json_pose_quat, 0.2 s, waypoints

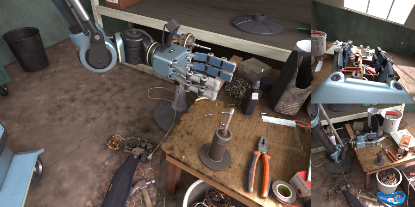R 78 -872 270, -76 -65 -1, -65 76 -1, 71. Camera -251 -660 530, 72 -15 -68, -20 -98 0
{"arm": {"position": [0.078, -0.872, 0.270], "rotation": [0.661, 0.244, -0.666, 0.246], "gripper": 0.071}}

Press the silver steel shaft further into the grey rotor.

{"arm": {"position": [0.044, -0.902, 0.258], "rotation": [0.660, 0.247, -0.664, 0.249], "gripper": 0.031}}
